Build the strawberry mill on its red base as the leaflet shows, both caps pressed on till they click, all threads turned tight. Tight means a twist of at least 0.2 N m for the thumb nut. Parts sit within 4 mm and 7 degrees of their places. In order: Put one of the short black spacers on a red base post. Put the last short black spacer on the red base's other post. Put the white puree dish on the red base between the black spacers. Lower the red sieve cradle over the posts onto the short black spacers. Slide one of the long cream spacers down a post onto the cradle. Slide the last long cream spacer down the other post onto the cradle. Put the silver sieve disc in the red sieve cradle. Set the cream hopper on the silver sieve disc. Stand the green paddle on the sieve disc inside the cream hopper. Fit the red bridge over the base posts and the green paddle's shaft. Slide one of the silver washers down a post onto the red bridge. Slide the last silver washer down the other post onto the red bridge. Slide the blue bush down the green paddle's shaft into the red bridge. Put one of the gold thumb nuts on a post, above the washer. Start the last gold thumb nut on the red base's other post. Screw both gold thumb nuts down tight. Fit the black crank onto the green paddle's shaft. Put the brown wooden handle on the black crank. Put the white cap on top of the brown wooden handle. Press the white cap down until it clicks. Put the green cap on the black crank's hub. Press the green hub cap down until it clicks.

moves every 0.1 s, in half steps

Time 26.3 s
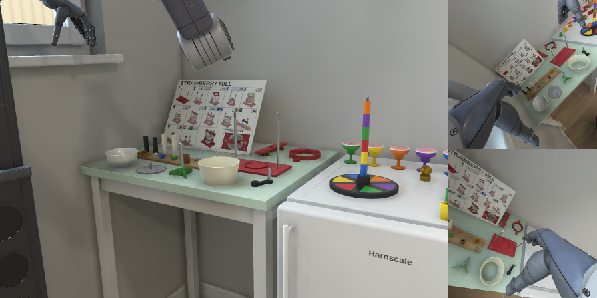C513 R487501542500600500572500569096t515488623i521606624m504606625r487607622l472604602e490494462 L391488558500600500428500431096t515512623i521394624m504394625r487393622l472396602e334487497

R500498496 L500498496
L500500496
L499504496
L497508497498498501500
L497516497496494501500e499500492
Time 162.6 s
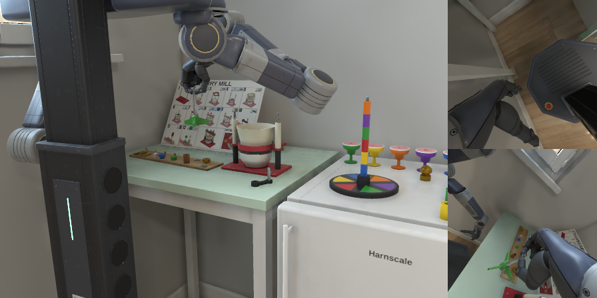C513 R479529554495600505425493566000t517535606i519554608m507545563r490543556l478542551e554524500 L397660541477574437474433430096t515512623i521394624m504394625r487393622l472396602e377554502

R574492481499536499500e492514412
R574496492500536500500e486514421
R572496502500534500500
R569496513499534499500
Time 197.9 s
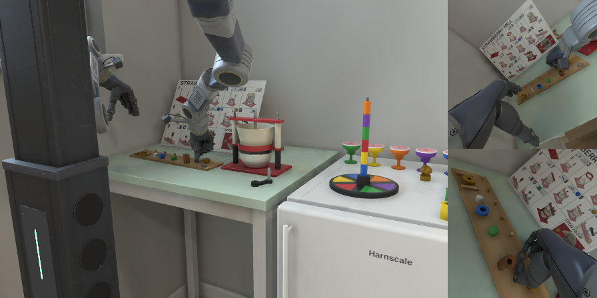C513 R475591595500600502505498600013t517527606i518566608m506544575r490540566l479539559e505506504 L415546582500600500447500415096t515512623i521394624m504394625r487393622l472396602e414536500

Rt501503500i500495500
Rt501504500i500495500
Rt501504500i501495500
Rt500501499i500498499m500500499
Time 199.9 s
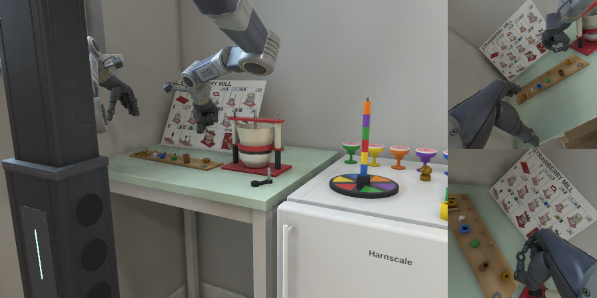C513 R481564592501600502519498598009t517530607i518562608m506545564r490542558l478541552e521500503 L416546582500600500447500415096t515512623i521394624m504394625r487393622l472396602e413536499

R556410473498522501500e552478485
R561414470500522500500e551478481
R565418469500524500500e546478481
R567422468498524501500e544476482
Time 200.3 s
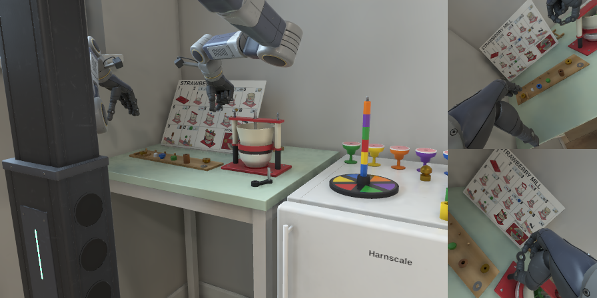C513 R495545586501600502536498593009t517530607i518562608m506545564r490542558l478541552e533495498 L416546582500600500447500415096t515512623i521394624m504394625r487393622l472396602e413536499

R569430467498526501500e540478481
R569444467497526499500e533482480
R550478475497522499500e519494483
R529512486500516500500
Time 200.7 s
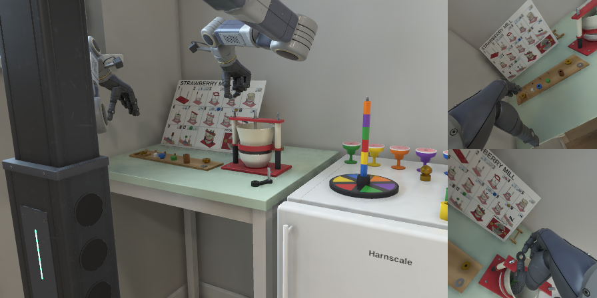C513 R507537580501600501552498585009t517530607i518562608m506545564r490542558l478541552e540492494 L416546582500600500447500415096t515512623i521394624m504394625r487393622l472396602e413536499

R512524493500510500500
R503520497
R499510498
hold
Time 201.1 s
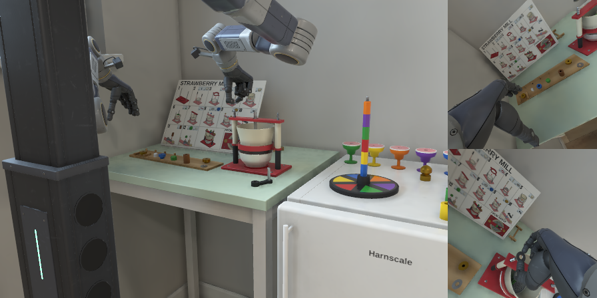C513 R508541580501600501555498584009t517530607i518562608m506545564r490542558l478541552e540494493 L416546582500600500447500415096t515512623i521394624m504394625r487393622l472396602e413536499

hold
hold
R499500498
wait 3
R499508498502500504500
R497518499501500508500
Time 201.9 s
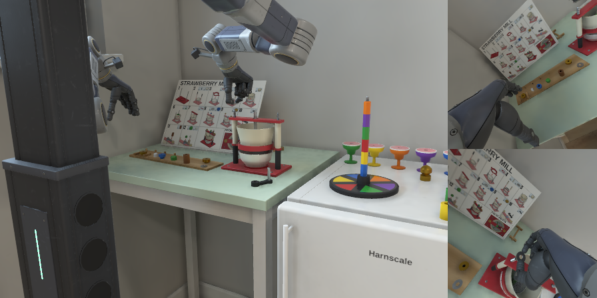C513 R508542580500600502555499584009t517530607i518562608m506545564r490542558l478541552e540495492 L416546582500600500447500415096t515512623i521394624m504394625r487393622l472396602e413536499

R499520498
R499518498
R499516498
R499516498
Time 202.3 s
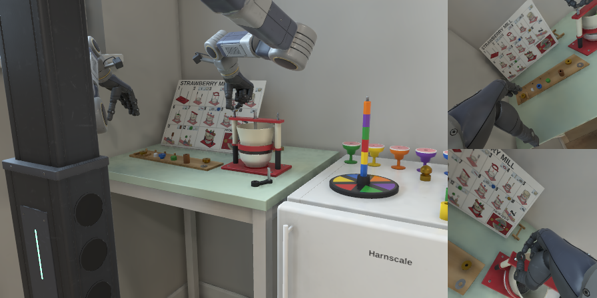C513 R508546580497600502555500584009t517530607i518562608m506545564r490542558l478541552e539497491 L416546582500600500447500415096t515512623i521394624m504394625r487393622l472396602e413536499

R499518498
R498522496
R498520496e499504498
R499516498e501502497
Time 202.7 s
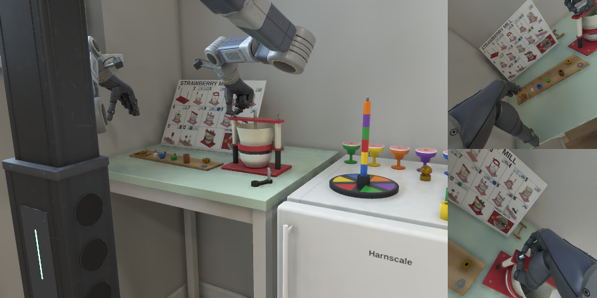C513 R508551580497600502555500584009t517530607i518562609m506545564r490542558l478541552e538499491 L416546582500600500447500415096t515512623i521394624m504394625r487393622l472396602e413536499

Re500502500
hold
hold
hold
hold
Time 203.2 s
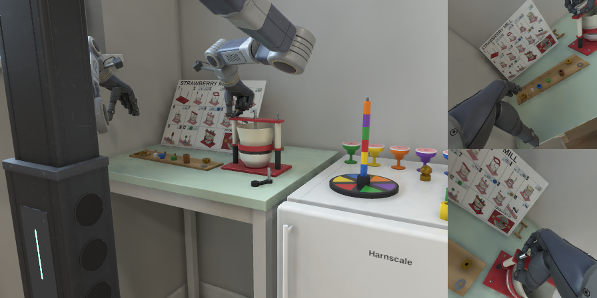C513 R508552580497600502555500584009t517530607i518562608m506545564r490542558l478541552e538499491 L416546582500600500447500415096t515512623i521394624m504394625r487393622l472396602e414536500

hold
R497500499
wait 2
Rt500502499i501496499
Rt501500500i500499500
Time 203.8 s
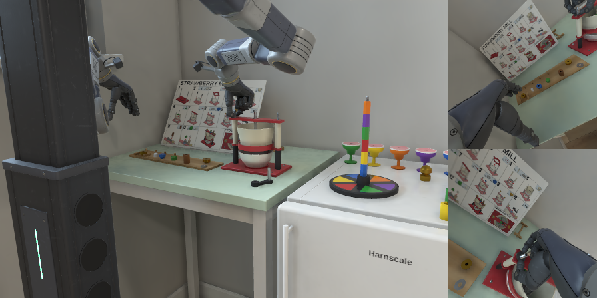C513 R508552581497600502555500584009t517530607i518562609m506545564r490542558l478541552e538499491 L416546582500600500447500415096t515512623i521394624m504394625r487393622l472396602e414536500

Rt500498500i500502500
Rt500496501i500503500
Rt499495500i499505500
Rt499493499i499509499m500499502r500500502l500500502
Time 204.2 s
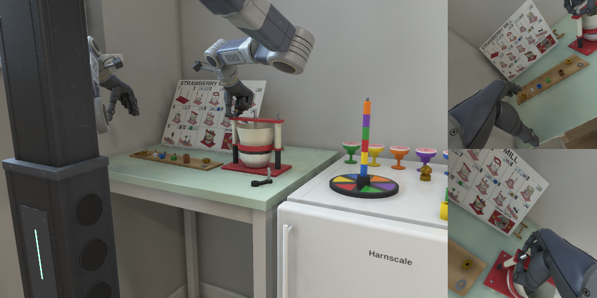C513 R508552581497600502555500584014t517526607i518565608m506545564r490542558l478541552e538499491 L416546582500600500447500415096t515512623i521394624m504394625r487393622l472396602e414536500

Rt499494499i498510499m500499505l500500503
Rt500497499i499507499m500499507r501497504l500499503
Ri500501500m500500506r501497504l500500503
Rt500501500m500500505l500500502
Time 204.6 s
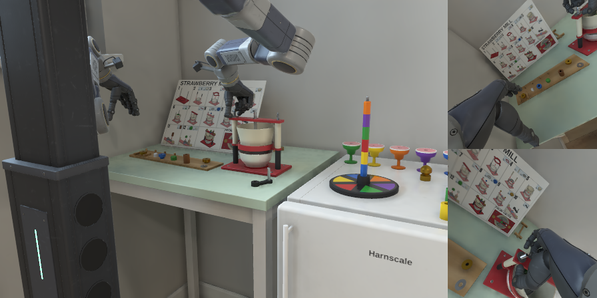C513 R508552581497600502555500584023t517521606i516574607m506543571r490539562l478540556e538499491 L416546582500600500447500415096t515512623i521394624m504394625r487393622l472396602e414536500

Ri500498500r500500502
Rr499501503l501498503
R498484496
R498458496500502500500l501499502
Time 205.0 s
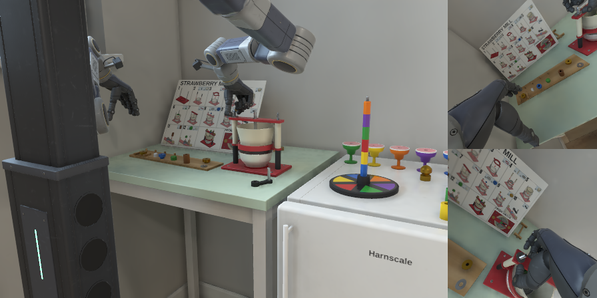C513 R508549580497600502555500584021t516522606i517572608m506543574r490540565l479539559e538499491 L416546582500600500447500415096t515512623i521394624m504394625r487393622l472396602e414536500

R484444492500510500500r500501501
R453442485500520500500e480478534
R427462480499524498500e460484545
R413490478499526498500e444496547
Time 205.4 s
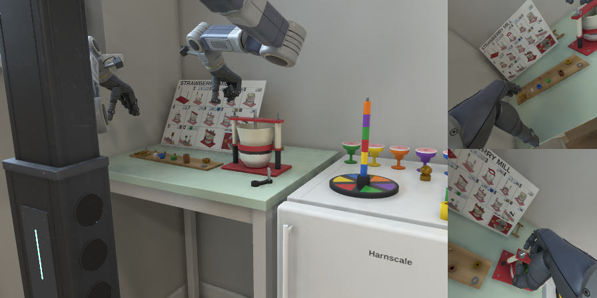C513 R496540577498600502567500575021t516522606i517572608m506543574r490540566l479539560e534495497 L416546582500600500447500415096t515512623i521394624m504394625r487393622l472396602e414536499

R417524476499526498500
R433556480498526496500
R455580486499524498500
R472592490499520498500
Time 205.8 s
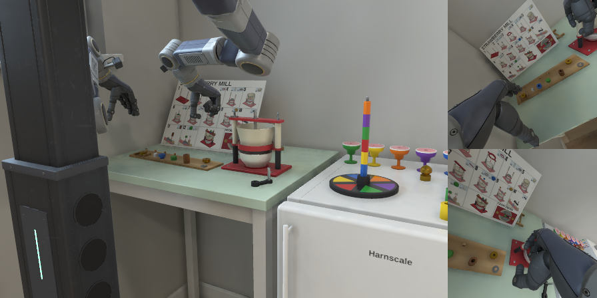C513 R483554574500600501580499560021t516522606i517572608m506543574r490540566l479539560e520500503 L415546582500600500447500415096t515512623i521394624m504394625r487393622l472396602e414536500

R484594492499518498500e453526502
R489594494500516500500e457522500
R493592494500516500500e456524499
R497584497502514499500e456522499
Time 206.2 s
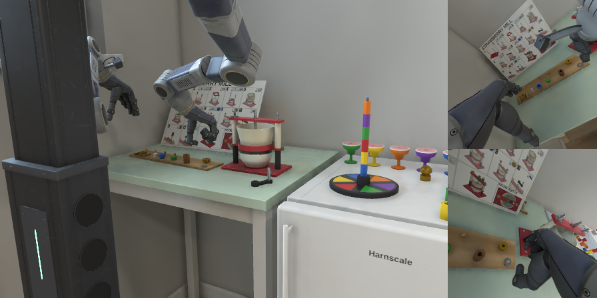C513 R481575573501600501587498550021t516522606i517572608m506543574r490540566l479539560e510506503 L415546582500600500447500415096t515512623i521394624m504394625r487393622l472396602e414536499

R499568498502510499500e461514501
R501552497500506500500
R501534497500504500500
R501520497
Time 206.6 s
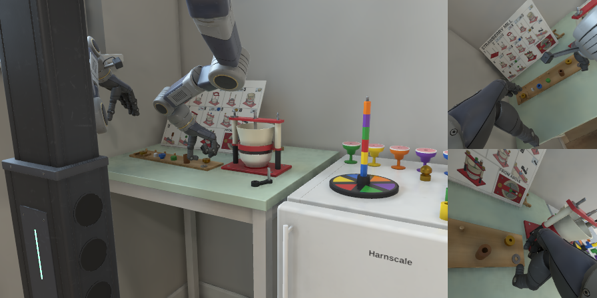C513 R481585573502600501589498545021t516522606i517572608m506543574r490540566l479539560e503508503 L416546582500600500447500415096t515512623i521394624m504394625r487393622l472396602e414536499

R499512498
hold
R500500496
hold
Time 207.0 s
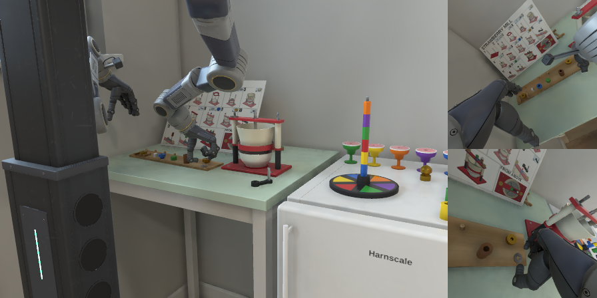C513 R481587573502600501589498545021t516522606i517572608m506543574r490540566l479539560e502509503 L415546582500600500447500415096t515512623i521394624m504394625r487393622l472396602e414536499

hold
hold
hold
R502508499
R504518498
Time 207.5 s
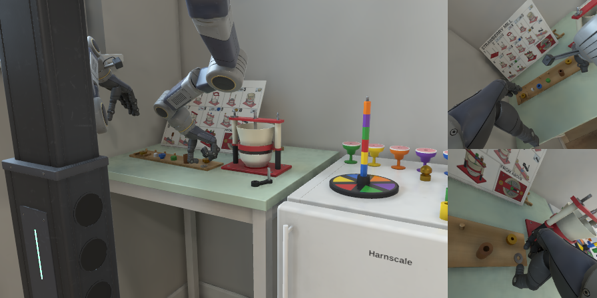C513 R481588574502600501589498546021t516522606i517572608m506543574r490540566l479539560e501509503 L416546582500600500447500415096t515512623i521394624m504394625r487393622l472396602e414536499

R501520497
R501516497
hold
R501502497
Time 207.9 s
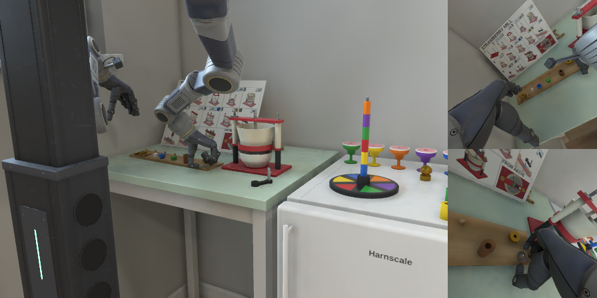C513 R481591573502600501589498546021t516522606i517572608m506543574r490540566l479539560e499510502 L415546582500600500447500415096t515512623i521394624m504394625r487393622l472396602e414536499

hold
hold
Rt501504500i501496500
Rt501505500i501495500
Ri501495500
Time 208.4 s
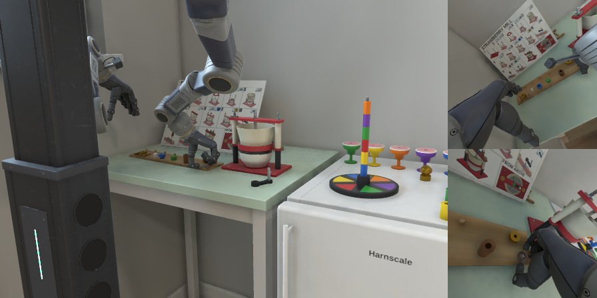C513 R481591574502600501589498546016t517525606i517569608m506543574r490540566l479539560e499510502 L415546582500600500447500415096t515512623i521394624m504394625r487393622l472396602e414536499

Ri500495500
Rt500501500i500495500
Rt500502500i500495500
Rt500503500i500495500
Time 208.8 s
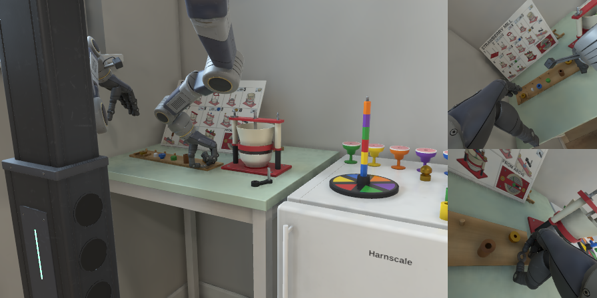C513 R481591574502600501589498546011t517528606i518563608m506543574r490540566l479539560e499510502 L415546582500600500447500415096t515512623i521394624m504394625r487393622l472396602e414536499

Rt500504500i500495500
Rt500501500i500499500
Rt500502499i500497498m500500499r500500499l500500499
Rt500503498i501496497m500500497r500500497l500500497
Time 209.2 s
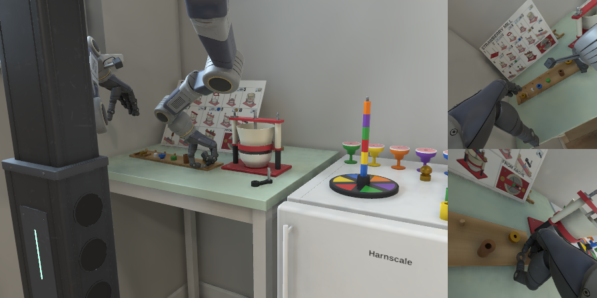C513 R481591574502600501589498546009t517529607i518562608m506543574r490540566l479539559e499510503 L415546582500600500447500415096t515512623i521394624m504394625r487393622l472396602e414536499

hold
Rt500504498i501494497m500500497r500500497l501500497
Ri501494498m500500497r500500497l501501498
R501498497m500500497l501501498
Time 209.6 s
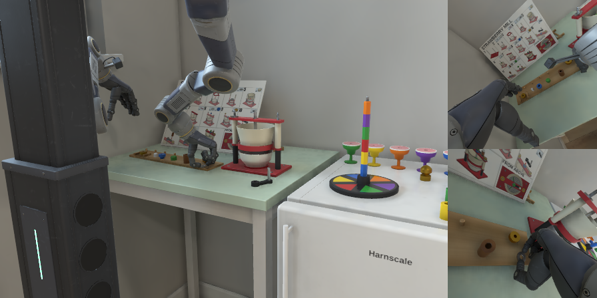C513 R481591574502600501589498546008t518530607i518563608m506543569r490540562l479540555e499510502 L415546582500600500447500415096t515512623i521394624m504394625r487393622l472396602e414536499

R501496497m500500497r500500497l500500498
R501488497t500503498m500500497l500500498
R501474497
R501456497i501494497m500501498r500501498l500501499
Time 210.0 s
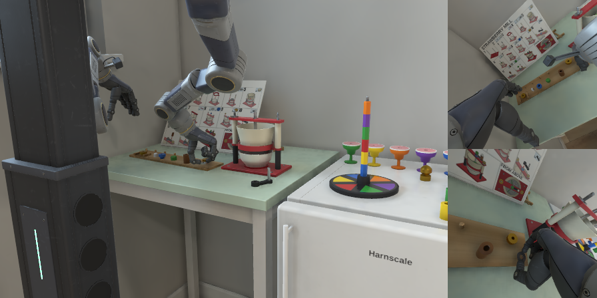C513 R481587573502600501589498546008t518530607i518562609m506544566r490540559l479540553e501509502 L415546583500600500447500415096t515512623i521394624m504394625r487393622l472396602e414536499

R501438497500498500500
R502418495500494500500e544482506
R505404491500490500500r500501499l500501499e552476505
R512398487500488500500e554476499
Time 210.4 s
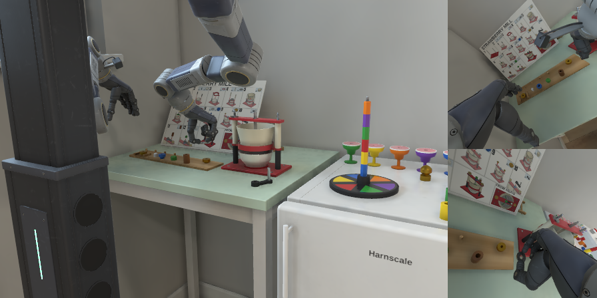C513 R482569573502600501586498550009t518530607i518562609m506544565r490541558l478541552e511506503 L416546583500600500447500415096t515512623i521394624m504394625r487393622l472396602e414536500

R518400482500488500500e556478494
R531406470500486500500e563482485
R543414458500484500500e571484473
R555432445498484501500e578490457
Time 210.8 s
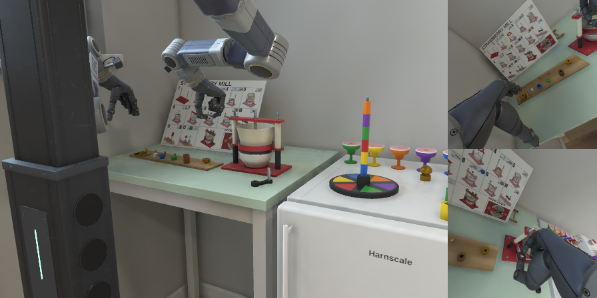C513 R488551567502600502581498558009t518530607i518562609m506544565r490542557l478542552e525502499 L415546583500600500447500415096t515512623i521394624m504394625r487393622l472396602e413536499

R567450438497484499500e580496443
R578460442499484498500e580494432
R584464452500484500500e577488425
R590466467500484500500e570482423
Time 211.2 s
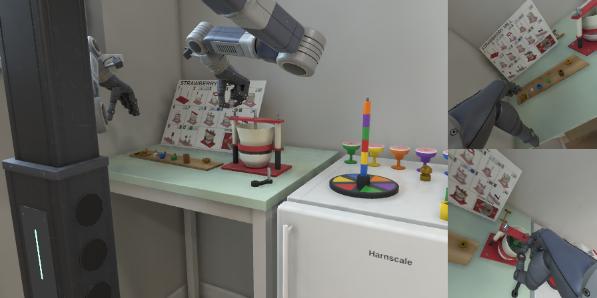C513 R507540554502600502572498569009t518530607i518562609m506544565r490542557l478542552e543500484 L416546582500600500447500415096t515512623i521394624m504394625r487393622l472396602e414536499

R595466484500482500500e561476427
R597466503498482501500e550472438
R596470517498484501500e538472452
R594482524500484500500e529476460
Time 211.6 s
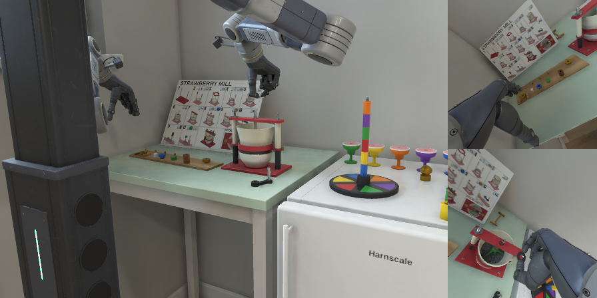C513 R529533556501600501562499578009t518530607i518562609m506544565r490542557l478542552e554494470 L416546582500600500447500415096t515512623i521394624m504394625r487393622l472396602e414536499

R588496524502484499500
R558518515502486499500
R528536506499490498500
R509534501
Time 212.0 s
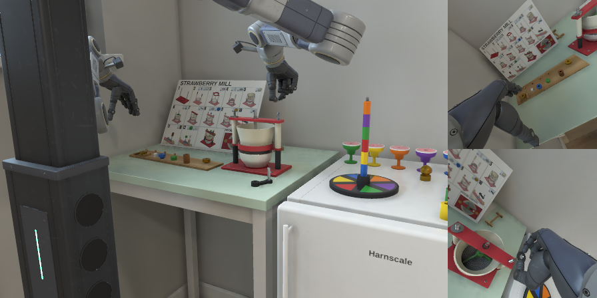C513 R541539559502600501555499584009t518530607i518562609m506544565r490542557l478542552e557494464 L416546582500600500447500415096t515512623i521394624m504394625r487393622l472396602e414536499

R500520500502500499500
R497510499t498503499i501493497r499501500
hold
hold
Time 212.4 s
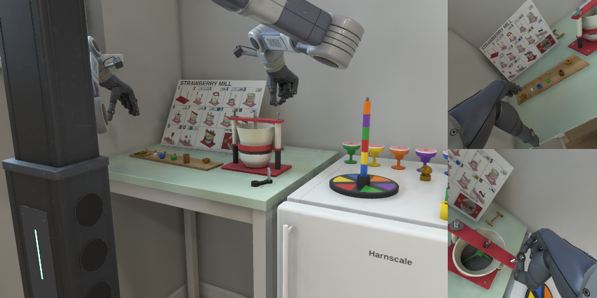C513 R541541559502600502555498584009t517529608i518562608m506544565r490542557l478542552e556496463 L416546582500600500447500415096t515512623i521394624m504394625r487393622l472396602e414536499

hold
hold
R497510499500500504500
R499518498501500508500
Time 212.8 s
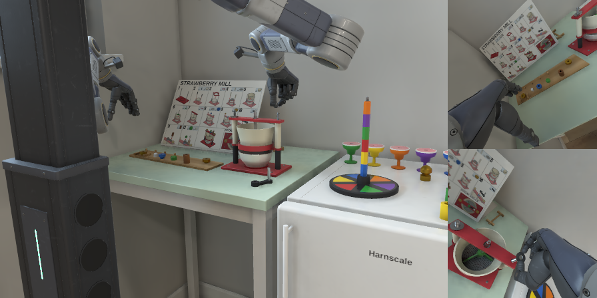C513 R540542559499600502555499584009t516529608i518561608m506544565r490542557l478542552e556496463 L416546582500600500447500415096t515512623i521394624m504394625r487393622l472396602e414536499

R501522497501500508500t500504497e499506492
R498522496
R499516498
R499514498
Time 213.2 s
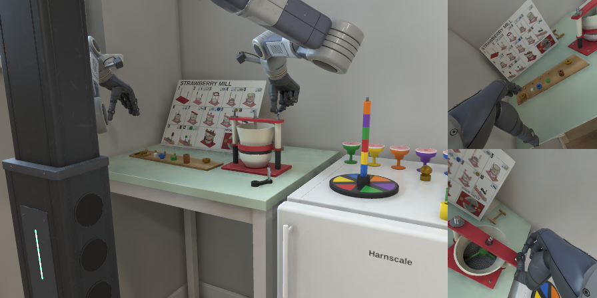C513 R541546559497600502555500584009t517529608i518562608m506544565r490542557l478542552e555498462 L416546582500600500447500415096t515512623i521394624m504394625r487393622l472396602e414536499

R497518499
R497522497
R497520497
R497516499
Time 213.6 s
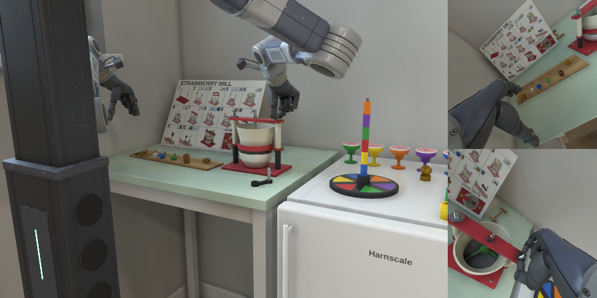C513 R541551559497600502555500584009t516530607i518562609m506544565r490542557l478542552e554500461 L416546582500600500447500415096t515512623i521394624m504394625r487393622l472396602e414536499

R497508499
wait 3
Lr500502500
Li501500500m501500500r500520501l501508504
Li502500500r501551487l503537506
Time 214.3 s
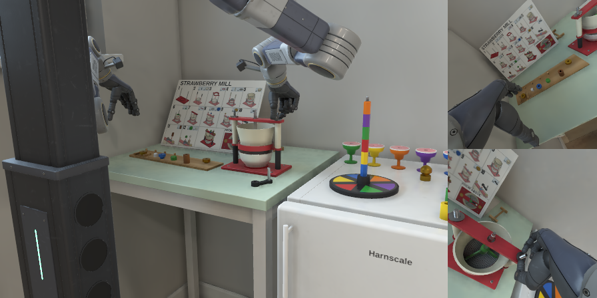C513 R541552559497600502555500584009t516530607i518562609m506544565r490542557l478542552e554501461 L416546582500600500447500415096t515512623i521394624m504394625r487395622l472396602e414536499

Li502500500m502500500r502562457l507561486
Lr502541448l506553460
Lr502514463l504526456
Lr501501487l500503474
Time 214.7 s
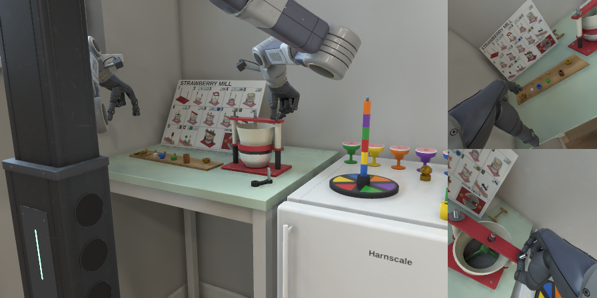C513 R541552559497600502555500584009t516530607i518562609m506544565r490542557l478542552e554501461 L416546582500600500447500415096t515512623i523394624m506394625r490460572l479462571e414536499

Ll500500492
Rt501502499i501495498 L503500501t500496501i500507501m500504500r500500496l500499495
Rt500501499i500498499 L516506513t500488501i500515501m500512500
Rt500499500i500501500 L533516528i501514501m500512500
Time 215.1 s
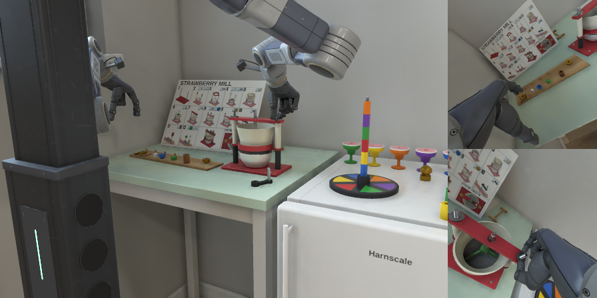C513 R541552559497600502555500584009t517530607i518562609m506544565r490542557l478542552e554501461 L417547584500600500447500415092t515507624i523403626m506399625r490460567l478461561e416536500

Rt500497500i500502500 L547530541500502500500t500487500i501511500m500512500
R499496498t500496500i500504500 L552544548t500488500i500511500m500512500
R501472497500498500500t499495500i499505500 L555552549t500487500i500511500m500512500
R506442493500496500500t500494501i499509500m500499504r500498503l500499502e519470499 L555554549t500487500i500511500m500512500
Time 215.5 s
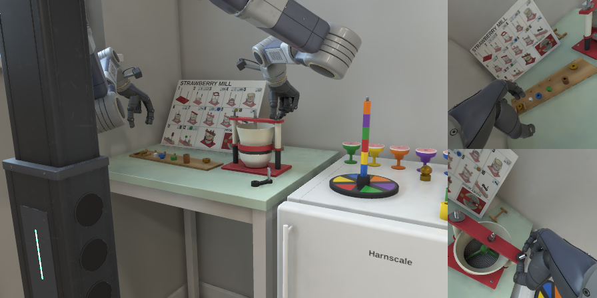C513 R541550559497600502554500584015t516526607i517566608m506544565r490542557l478542552e554500461 L429556594500600499446499416060t515491624i524418626m506415625r490460566l478460560e424534504

R520424481499490498500t500496499i499507499m500500506r501498504l501497503e527458482 L551558546t500490500i500505500m500511500
R535416468499486498500i500504499m500499507r501497504l500499503e529456464 L547562541502502499500t500497500i500504500m500505500
R545418458500484500500m500500505r500500505l500500502e528456452 L539562532t500498500m500503500
R552422453500484500500m500500503l500500502 L529560523i500503500m500502500
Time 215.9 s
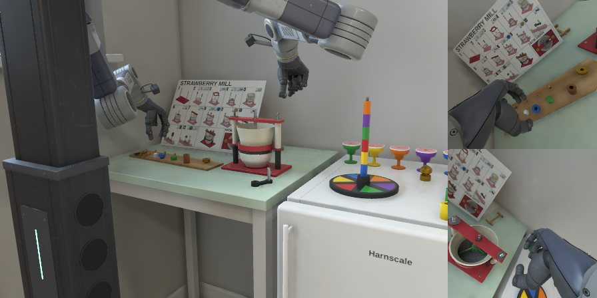C513 R546534555497600501548500588021t516522606i517572608m506543572r490539562l478540555e560490454 L439568603500600499445499416044t515483624i524424626m506424625r490460566l478460560e430532508

R554426452499484498500m500500502r500501503 L513550512t500490499i499506499m500506499r500499498l501500498
R556428451499484498500r500500502l500500502 L502538504t500498500i500502500m500502500r500499500l501500500
R557430449499484498500 L497526499i500499500m500499500r500500501
R558432448499482498500l501500502e507464449 L497516499
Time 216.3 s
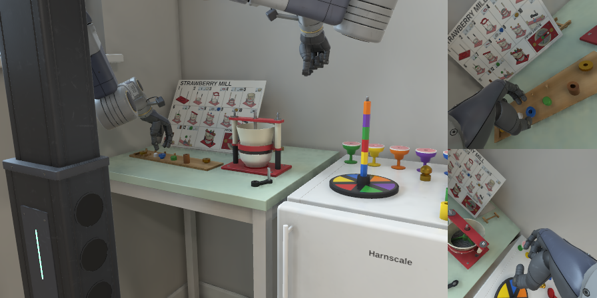C513 R561516542498600501535500594021t516522606i517572608m506543574r490540566l478540558e564483441 L442579605500600500445500416036t515479624i524428625m506427625r490459566l479460559e429532509

R558436448499482498500e505466455 L499508498i500498500
R560438447500482500500e502472462 Lt500501500
R558446448498482501500
R556460451499482498500l500500501 L497500499
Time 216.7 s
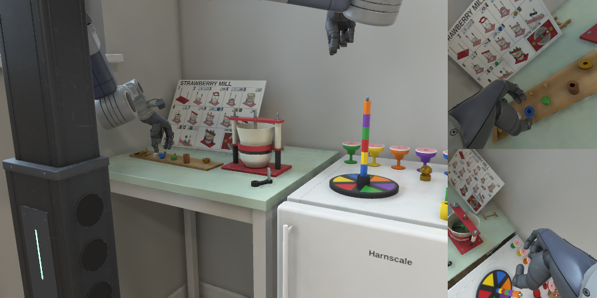C513 R575503531499600500522500598021t516522606i517572608m506543574r490540566l479539559e564477431 L442580605500600500445500416040t515480624i524426625m506426625r490460566l479461560e429532508

R539492464499484498500
R521516478499488498500
R509516490499494498500
hold
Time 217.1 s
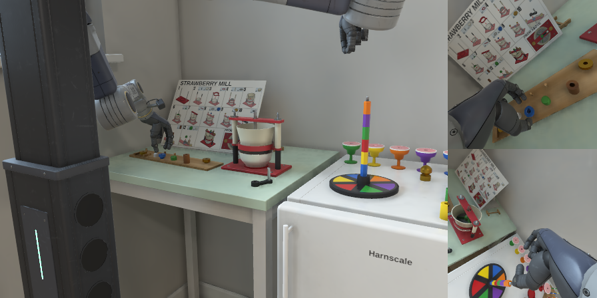C513 R581504525500600500512500599021t516522606i517572608m506543574r490540566l479539560e563479428 L442580605500600500445500416040t515481624i524426625m506426625r490460566l479461560e429532508

hold
hold
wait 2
R496498500
L496498500
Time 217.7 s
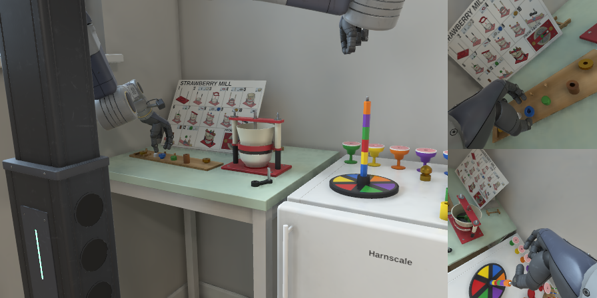C513 R581504525500600500513500599021t516522606i517572608m506543574r490540566l479539560e563479428 L442580605500600500445500416040t515481624i524426625m506426625r490460566l479461560e429532508

hold
R496498500
hold
L497502499
L497512499
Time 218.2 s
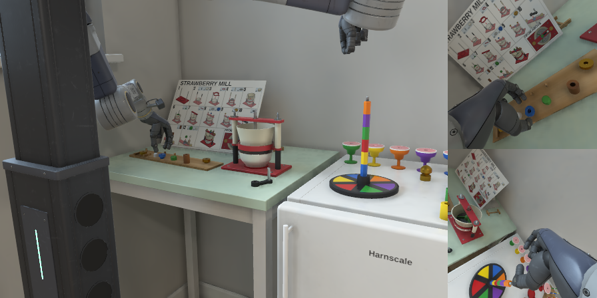C513 R581504525500600500513500599021t516522606i517572608m506543574r490540566l479539560e563479428 L441580605500600500445500416040t515481624i524426625m506426625r490460566l479461560e429532509

L497522499
L497522499e506496504
L497518499
L499512498
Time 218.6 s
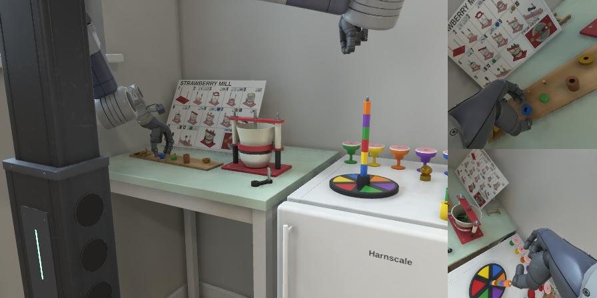C513 R581504525500600500513500599021t516522606i517572608m506543574r490540566l479539560e563479428 L441584606500600500445500416040t515481624i524426625m506426625r490460566l479461560e429532509

hold
hold
hold
Lt500495500i500505500m500505500
hold
